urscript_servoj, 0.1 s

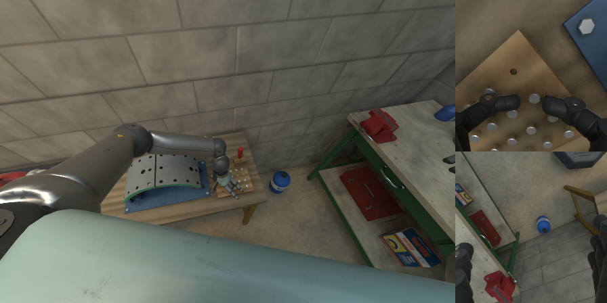R joints 134 -12 93 116 75 41 71, 358 -492 1359, 0 0 -100, 0 100 0, 126, tips 0 -75 145, 23 74 147, 0 74 147, -23 74 147. L joints 60 21 -104 79 -59 -23 34, 453 98 829, 0 0 -100, 37 93 0, 21, tips 0 20 129, 23 -102 130, 0 -18 131, -23 -102 129. Torso joints 936. Base. Head 10 56. Camera 125 11 1650, 55 10 -83, 17 -98 0
servoj([2.3329, -0.2035, 1.6246, 2.0186, 1.3018, 0.7101, 1.2478]) # right
rq_move(0) # right
set_thumb([0.000, -0.075, 0.145]) # right
set_index([0.023, 0.074, 0.147]) # right
set_middle([0.000, 0.074, 0.147]) # right
set_ring([-0.023, 0.074, 0.147]) # right
servoj([1.0487, 0.3648, -1.8143, 1.3817, -1.0383, -0.3993, 0.5921]) # left
rq_move(214) # left
set_thumb([0.000, 0.020, 0.129]) # left
set_index([0.023, -0.102, 0.130]) # left
set_middle([0.000, -0.018, 0.131]) # left
set_ring([-0.023, -0.102, 0.129]) # left
set_torso([0.936])
set_base([0.000, 0.000, 0.0000])
set_head([0.1738, 0.9777])

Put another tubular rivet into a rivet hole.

servoj([1.0487, 0.3715, -1.8145, 1.3873, -1.0371, -0.4000, 0.5909]) # left
rq_move(213) # left
set_index([0.023, -0.103, 0.129]) # left
set_ring([-0.023, -0.103, 0.129]) # left
set_base([0.000, 0.000, 0.0003])
set_head([0.1715, 0.9779])
